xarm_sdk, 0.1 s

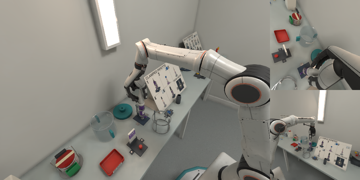R 628 125 211, -26 -24 -93, 67 65 -36, 36, tips 22 38 177, 34 95 178, 9 95 178, -14 57 90, -30 55 83. Base. Camera 159 446 702, 68 -42 -60, -57 -81 -9
arm.set_servo_cartesian([627.8, 125.4, 211.2, -159.1, -0.7, 134.0])
arm.set_gripper_position(224)
arm.move_thumb(21.7, 37.8, 176.9)
arm.move_index(34.2, 95.1, 178.5)
arm.move_middle(9.0, 94.9, 178.2)
arm.move_ring(-13.9, 57.3, 90.0)
arm.move_little(-30.5, 55.4, 83.2)
base.move(0.0, 0.0, 0.0)

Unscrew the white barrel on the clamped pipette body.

arm.set_servo_cartesian([628.3, 124.4, 211.0, -159.4, 0.2, 112.5])
arm.move_thumb(21.6, 38.0, 176.9)
arm.move_index(34.2, 95.0, 178.5)
arm.move_middle(9.1, 94.8, 178.2)
arm.move_ring(-13.9, 57.3, 93.0)
arm.move_little(-30.4, 55.7, 84.8)
base.move(0.0, -0.1, 0.0)
